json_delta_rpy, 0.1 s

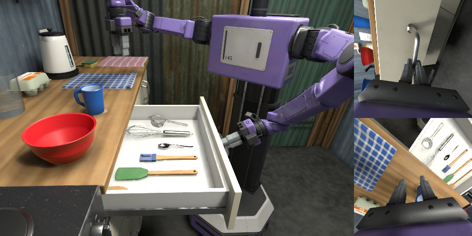R 471 -340 332, 0 -1 -100, -7 100 -1, 38. L 336 82 36, 62 -63 -47, -33 34 -88, 11. Camera 951 390 495, -66 -59 -47, -68 74 2

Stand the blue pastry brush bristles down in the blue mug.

{"right": {"position": {"x": 0.6, "y": 16.2, "z": -11.9}, "rotation": {"roll": -0.8, "pitch": 0.3, "yaw": 5.9}}, "left": {"grip": 0.01}}
